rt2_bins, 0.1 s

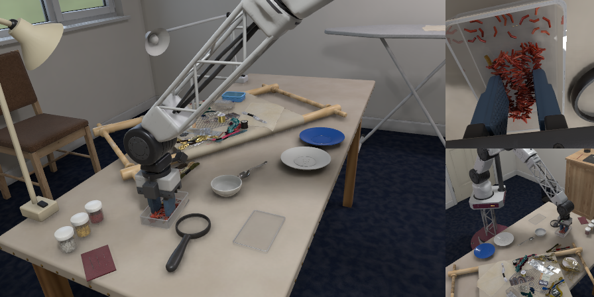R 692 735 22, 0 0 -100, -60 -80 0, 29. Camera -68 787 540, 86 -25 -44, -31 -95 -7

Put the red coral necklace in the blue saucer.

0 128 128 128 128 128 128 185
